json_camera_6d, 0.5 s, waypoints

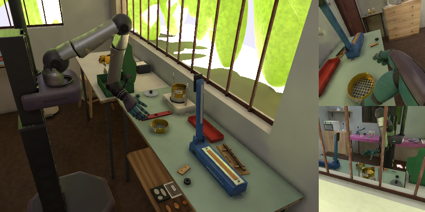R -70 23 1342, 80 51 33, 13 38 -91, 96, tips 15 -15 121, 21 109 122, 3 109 124, -12 110 120, -29 107 100. Base. Camera 803, 3 -87 -50
{"arm": {"position": [-0.070, 0.023, 1.342], "rotation": [0.591, -0.770, -0.241, 0.127, 0.384, -0.914], "gripper": 0.096, "thumb": [0.015, -0.015, 0.121], "index": [0.021, 0.109, 0.122], "middle": [0.003, 0.109, 0.124], "ring": [-0.012, 0.110, 0.120], "little": [-0.029, 0.107, 0.100]}, "base": [0.000, 0.000, 0.000]}

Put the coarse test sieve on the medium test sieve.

{"arm": {"position": [-0.061, 0.052, 1.337], "rotation": [0.603, -0.757, -0.251, 0.103, 0.386, -0.917], "gripper": 0.096, "thumb": [0.015, -0.015, 0.121], "index": [0.021, 0.109, 0.123], "middle": [0.003, 0.110, 0.124], "ring": [-0.013, 0.109, 0.120], "little": [-0.029, 0.107, 0.100]}, "base": [0.000, 0.000, 0.000]}
